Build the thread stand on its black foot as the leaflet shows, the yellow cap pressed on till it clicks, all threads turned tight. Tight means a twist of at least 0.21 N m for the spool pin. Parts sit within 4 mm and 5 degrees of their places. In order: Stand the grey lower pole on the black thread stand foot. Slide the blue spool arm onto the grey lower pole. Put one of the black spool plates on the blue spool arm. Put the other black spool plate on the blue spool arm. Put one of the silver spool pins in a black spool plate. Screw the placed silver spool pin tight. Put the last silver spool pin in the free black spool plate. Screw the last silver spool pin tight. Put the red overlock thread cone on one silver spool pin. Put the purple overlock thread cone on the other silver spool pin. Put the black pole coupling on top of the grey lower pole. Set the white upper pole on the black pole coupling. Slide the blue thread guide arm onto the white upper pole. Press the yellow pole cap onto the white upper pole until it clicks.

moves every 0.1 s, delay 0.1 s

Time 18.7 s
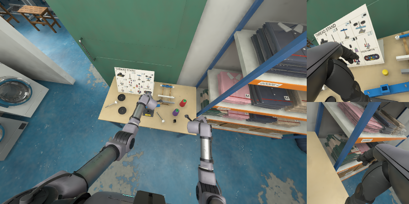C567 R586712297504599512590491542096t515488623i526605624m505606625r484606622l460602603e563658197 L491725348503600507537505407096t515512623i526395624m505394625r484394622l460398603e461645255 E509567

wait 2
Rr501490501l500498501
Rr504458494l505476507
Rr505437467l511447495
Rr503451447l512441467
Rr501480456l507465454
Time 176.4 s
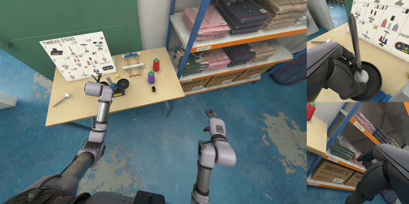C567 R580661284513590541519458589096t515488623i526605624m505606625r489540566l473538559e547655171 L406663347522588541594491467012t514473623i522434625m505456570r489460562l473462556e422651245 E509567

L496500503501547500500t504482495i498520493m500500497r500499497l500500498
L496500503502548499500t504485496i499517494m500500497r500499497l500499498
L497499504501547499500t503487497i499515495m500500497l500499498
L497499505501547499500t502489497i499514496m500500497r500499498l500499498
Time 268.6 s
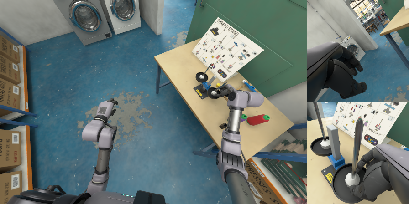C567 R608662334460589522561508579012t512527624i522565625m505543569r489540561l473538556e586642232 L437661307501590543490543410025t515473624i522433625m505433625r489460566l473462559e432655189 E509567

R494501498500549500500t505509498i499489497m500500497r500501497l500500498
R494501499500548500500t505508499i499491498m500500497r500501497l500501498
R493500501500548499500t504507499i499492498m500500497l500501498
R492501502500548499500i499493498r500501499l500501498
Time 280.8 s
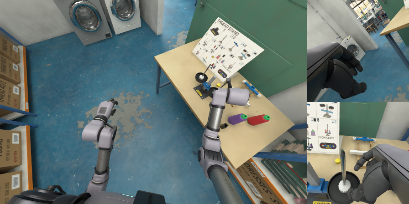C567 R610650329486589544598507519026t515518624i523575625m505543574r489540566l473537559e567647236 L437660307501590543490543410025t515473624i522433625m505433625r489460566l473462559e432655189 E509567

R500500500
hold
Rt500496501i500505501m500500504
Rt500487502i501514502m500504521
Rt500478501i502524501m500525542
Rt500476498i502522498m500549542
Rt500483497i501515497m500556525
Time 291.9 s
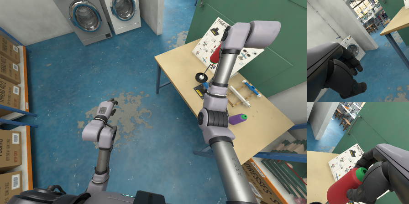C566 R590599369509596527529472592043t515516624i523573625m505574625r488543556l472540551e558609274 L437660307501590543490543410025t515473624i522433625m505433625r489460566l473462559e432655189 E509567

hold
hold
R500509500
R500521500499500500500
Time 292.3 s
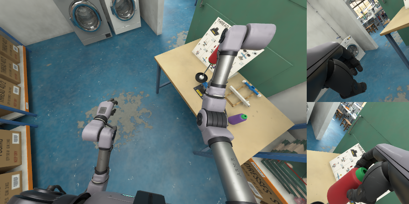C567 R590601369509596527529472592043t515516624i523573625m505574625r488543556l472540551e558610273 L437660307501590543490543410025t515473624i522433625m505433625r489460566l473462559e432655189 E509567

R499531500498500500500
R499537500
R500542501
R500544500
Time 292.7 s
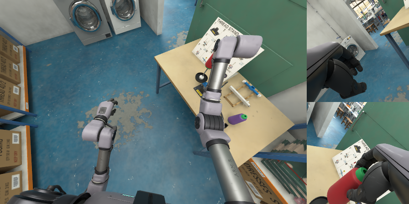C567 R590613369509596525529474592043t515516624i523573625m505574625r488543556l472540551e557616270 L437660307501590543490543410025t515473624i522433625m505433625r489460566l473462559e432655189 E509567

R500542500
R500539500
R500529500
R501521500
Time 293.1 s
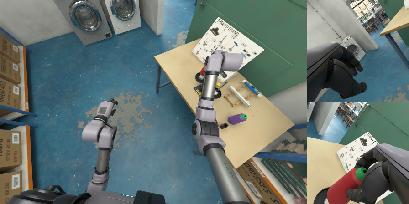C567 R589632369509596525529474592043t515516624i523573625m505574625r488543556l472540551e556624265 L437660307501590543490543410025t515473624i522433625m505433625r489460566l473462559e432655189 E509567

R500515500
R500513500
R499510501
R499508501
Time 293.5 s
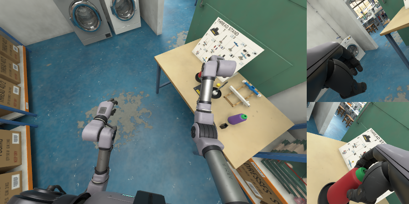C567 R589640369509596525529474592043t515516624i523573625m505574625r488543556l472540551e556627262 L437660307501590543490543410025t515473624i522433625m505433625r489460566l473462559e432655189 E509567

R499505501
hold
hold
hold
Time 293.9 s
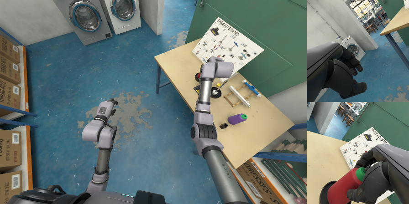C567 R589642370509596525529474592043t515516624i523573625m505574625r488543556l472540551e556628262 L437660307501590543490543410025t515473624i522433625m505433625r489460566l473462559e432655189 E509567

hold
hold
R500501499
hold
hold
Rt502525495i499488498m500489497
Rt501509499i500496499m500496499
Rt500499500i500501500m500501500
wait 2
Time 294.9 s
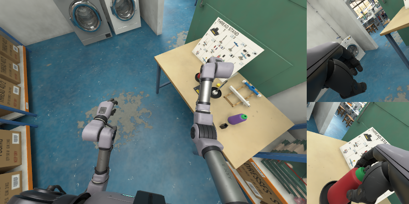C567 R589642369509596525529474592046t515514624i523575625m505575625r488543556l472540551e556628262 L437660307501590543490543410025t515473624i522433625m505433625r489460566l473462559e432655189 E509567

Rt500499500i500501500m500501500
Rt500498500i500503500m500502500
Rt500495500i501507500m500507500r500499503l500499502
Ri501507500m500507500r500497506l500499504
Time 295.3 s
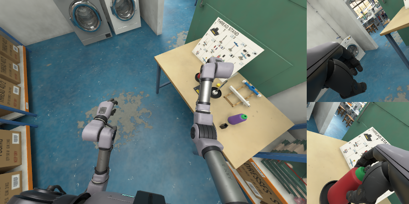C567 R589642369509596525529474592049t515513624i523577625m505577625r488543556l472540551e556628262 L437660307501590543490543410025t515473624i522433625m505433625r489460566l473462559e432655189 E509567

Rt500498500i500504500r500497507l500499504
Rr500499506l500499505
Rt500501500r500500504
Rl500499503
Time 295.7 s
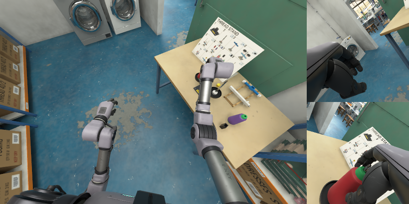C567 R589642369509596525529474592059t515509624i524583625m505584625r489540563l473539556e556628262 L437660307501590543490543410025t515473624i522433625m505433625r489460566l473462559e432655189 E509567

Rl500499502
Rr500500501
R500499500t500499500i500502500m500502500
R500493500t500498500i500503500
R500486499t500499500i500502500m500501500
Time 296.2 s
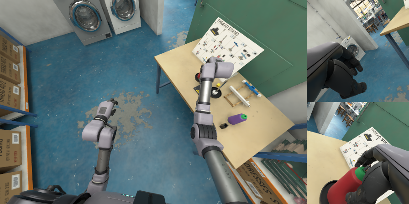C567 R589642369509596525529474592060t515509624i524584625m505585625r489540566l473538559e556628262 L437660307501590543490543410025t515473624i522433625m505433625r489460566l473462559e432655189 E509567

R499477498t500497500i500502500m500502500
R499471497i500502500
R500466494
R502466490500501500500m500501500
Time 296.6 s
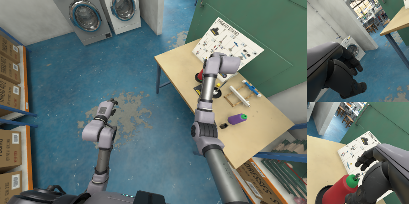C567 R589631368509596525529473592065t515507624i524587625m505587625r489540566l473538559e556626264 L437660307501590543490543410025t515473624i522433625m505433625r489460566l473462559e432655189 E509567

R506476482501503500500
R510489475502505501500i500501500m500501500
R511497472503505502500
R512499473503505502500t501499500m500501500
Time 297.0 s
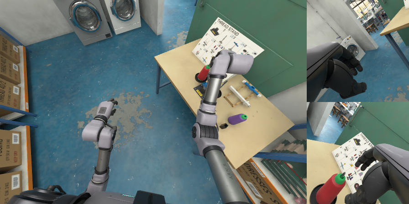C567 R592622359509596527534471590066t514506624i524588625m505588625r489540566l473538559e557627262 L437660307501590543490543410025t515473624i522433625m505433625r489460566l473462559e432655189 E509567

R513500474502505502500
R514501475502505501500t500499500i500501500m500501500
R514502475502506501500t500499500
R514503476502506501500t500499500i500501500m500501500
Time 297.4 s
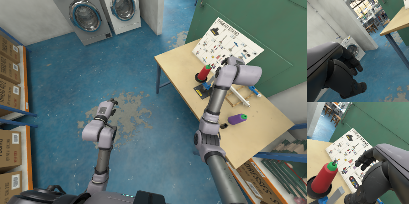C567 R598622348510595531541468585068t515505624i524588625m505589625r489540566l473538559e561635255 L437660307501590543490543410025t515473624i522433625m505433625r489460566l473462559e432655189 E509567

R515504477502505501500t500499500
R516505478502504501500t500499500i500501500m500501500
R517506477502504500500t500499500
R516507477502504500500t500499500i500501500m500501500
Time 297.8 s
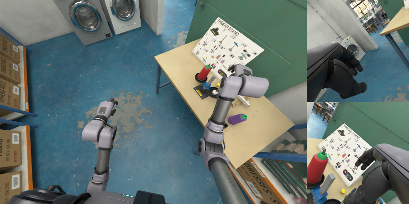C567 R605624338511594534548466581070t515504624i524589625m505589625r489540566l473538559e567641246 L437660307501590543490543410025t515473624i522433625m505433625r489460566l473462559e432655189 E509567

R517508477502504500500t500499500
R517508478501504500500t500499500i500501500m500501500
R518508478501504500500t500499500
R517508478501503500500t500499500i500501500m500501500
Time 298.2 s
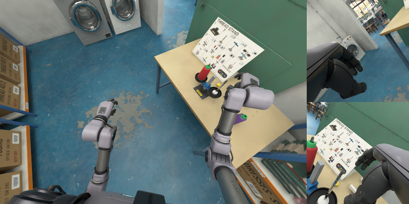C567 R612627328513593535553464577072t515504624i524590625m505590625r489540566l473538559e575645235 L437660307501590543490543410025t515473624i522433625m505433625r489460566l473462559e432655189 E509567

R517509478500502500500
R517509478500502500500t500499500i500501500m500501500
R517509478500503499500
R517510478t500499500m500501500
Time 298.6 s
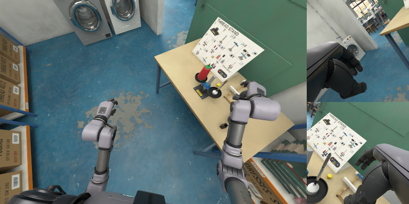C567 R620631318515592535556463574073t515503624i525591626m505591625r489540566l473538559e587646221 L437660307501590543490543410025t515473624i522433625m505433625r489460566l473462559e432655189 E509567

R517511478499502499500
R517511478t500499500i500501500
R516511478498502500500
R515512477497502500500t500499500m500501500
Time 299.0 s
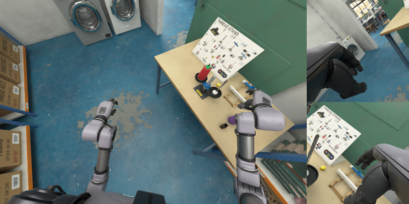C567 R627636308517593534557463573075t515502624i525592626m505592625r489540566l473538559e599642205 L437660307501590543490543410025t515473624i522433625m505433625r489460566l473462559e432655189 E509567

R514513478498502499500
R514513478497502499500t500499500i500501500
R514515477496502500500
R513515478497502500500m500501500
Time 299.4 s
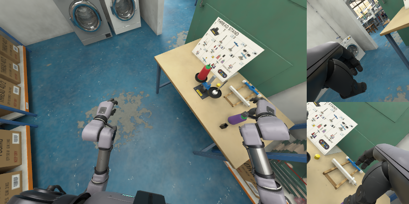C567 R634642298519594529559465573077t515501624i525593626m505593625r489540566l473538559e612632189 L437660307501590543490543410025t515473624i522433625m505433625r489460566l473462559e432655189 E509567

R510515480497502500500
R507512485497502500500
R504507492498501500500
R502502497
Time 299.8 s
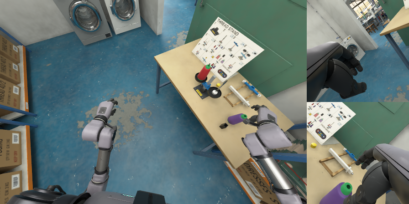C567 R638648290520595524561468572077t515501624i525593626m505593625r489540566l473538559e621617179 L437661307501590543490543410025t515473624i522433625m505433625r489460566l473462559e432655189 E509567

R501500499499500500500
hold
hold
R501509501
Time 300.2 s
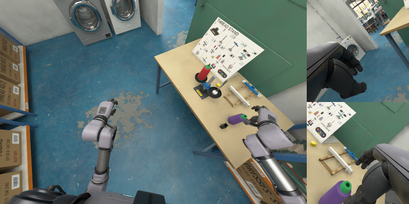C567 R638648290520595523561469573077t515501624i525593626m505593625r489540566l473538559e623614178 L437660307501590543490543410025t515473624i522433625m505433625r489460566l473462559e432655189 E509567

R502518502
R500523502
R500524502t500501500i500499500m500498500
R501521502t500503500
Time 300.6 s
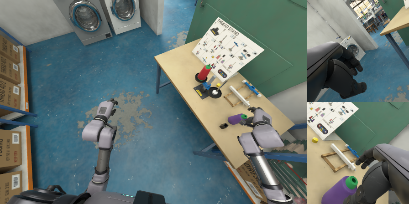C567 R639656290520595523561469573077t515501624i525593626m505593625r489540566l473538559e616625179 L437660307501590543490543410025t515473624i522433625m505433625r489460566l473462559e432655189 E509567

R502517502t501510501i500496501m500495500r500500498l500500498
R501513501t500502500i500498500m500498500r500499500l500500501
R501510501t500503500m500498500l500500501
R501509501t500511500i500494500m500494500r500500499l500500499
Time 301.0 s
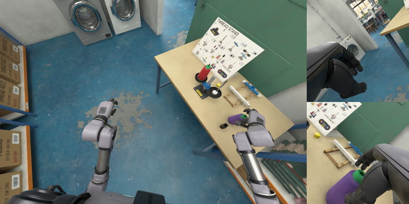C567 R639663291520595523561469573068t515506625i524590626m505590625r489540566l473537559e608633180 L437660307501590543490543410025t515473624i522433625m505433625r489460566l473462559e432655189 E509567

R501508501t500500499i500500499m500497500r500501500l500500499
R500505500t500498500i500501500m500499500r500500501l500500501
Ri500500499r500500501l500500501
R500500500t500498500i500498500
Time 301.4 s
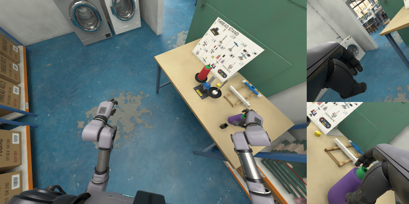C567 R639666291520595523561469573065t515508625i524589625m505586625r489540566l473537559e606636181 L437660307501590543490543410025t515473624i522433625m505433625r489460566l473462559e432655189 E509567

Rt500501500i500499500m500498500
Rt500504500i500497500m500495500
Rt500508500i499493500m500491500
Rt500510500i499491500m500490500
Rt500510500i499490500m500489500
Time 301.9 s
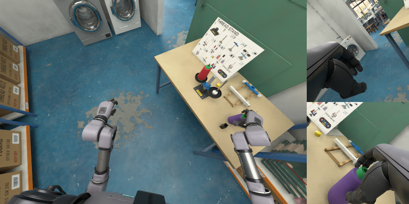C567 R639666291520595523561469573053t515513625i524582625m505579625r489540566l473538560e606636181 L437660307501590543490543410025t515473624i522433625m505433625r489460566l473462559e432655189 E509567

Rt500498500i499490500m500499500
Rt501509498i500497499m500495498r500500499l500500499
Rt502523495i500494499m500490496r500500497l500500497
Rt503533492i499491498m500486496
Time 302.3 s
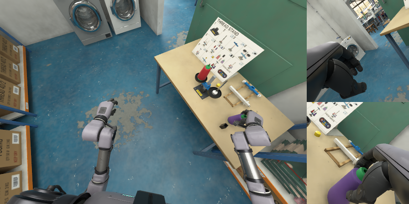C567 R639666291520595523561469573046t515515624i523575625m505576625r489540565l473538559e606636181 L437660307501590543490543410025t515473624i522433625m505433625r489460566l473462559e432655189 E509567

Ri499489498r500500497l500500497
Rt502532492i499485497m500481495r500500497
Rl500500498
Rr500500497l500500498
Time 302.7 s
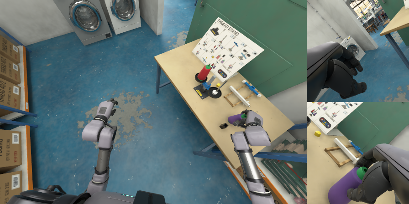C567 R639666291520595523561469573043t515517624i523575625m505576625r489540561l473538555e606636181 L437660307501590543490543410025t515473624i522433625m505433625r489460566l473462559e432655189 E509567

R500498500t503532491l500501498
R500488500r500501497l500501498
R499477502
R497471508
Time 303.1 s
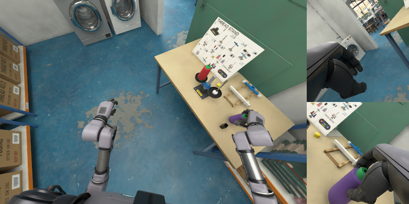C567 R639662291520595523561469573043t515517624i523574625m505576625r488541558l473538553e608634180 L437660307501590543490543410025t515473624i522433625m505433625r489460566l473462559e432655189 E509567

R494471514500501499500r500501499l500501499
R491472518
R489475519
R490475519r500501499l500501499
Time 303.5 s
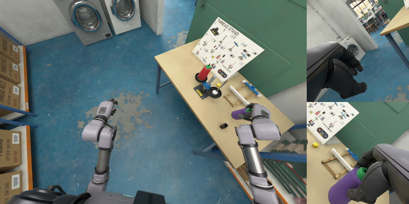C567 R636650297521595523562469572043t515517624i523574625m505576625r488542557l472539552e608636188 L437660307501590543490543410025t515473624i522433625m505433625r489460566l473462559e432655189 E509567

R490476518499500499500
R490477517
R490478517500501499500
R490477516
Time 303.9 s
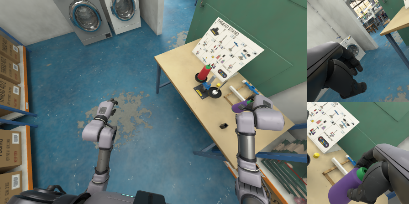C567 R632640305522595522562469572043t515517624i523574625m505576625r488543556l472540551e600642204 L437660307501590543490543410025t515473624i522433625m505433625r489460566l473462559e432655189 E509567

R490477516500500499500
R491477515500500499500
R491477514
R491476513
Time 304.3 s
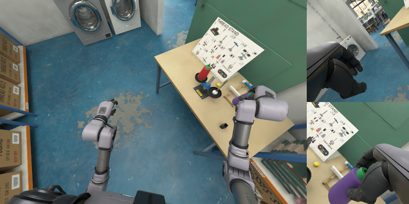C567 R627629312523595523562468572043t515517624i523574625m505576625r488543556l472540551e592644220 L437660307501590543490543410025t515473624i522433625m505433625r489460566l473462559e432655189 E509567

R491475513
R492475512
R492476512
R492476512
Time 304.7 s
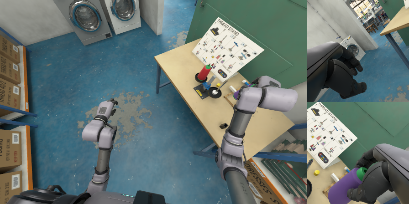C567 R624619318523595523562468572043t515517624i523574625m505576625r488543556l472540551e586641234 L437660307501590543490543410025t515473624i522433625m505433625r489460566l473462559e432655189 E509567

R490475512
R490476513
R489477514
R487477515499499500500
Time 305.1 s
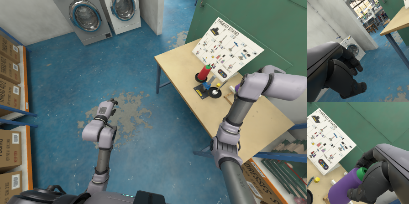C567 R619608323523595522562468572043t515517624i523574625m505575625r488543556l472540551e579635247 L437660307501590543490543410025t515473624i522433625m505433625r489460566l473462559e432655189 E509567

R486479516
R485482517499499501500
R483485517
R481488518499499501500
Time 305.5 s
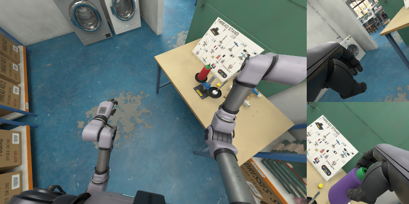C567 R613600330521595521561470573043t515517624i523574625m505575625r488543556l472540551e571628259 L437660307501590543490543410025t515473624i522433625m505433625r489460566l473462559e432655189 E509567

R480493519
R486502513
R493510506
R498509502
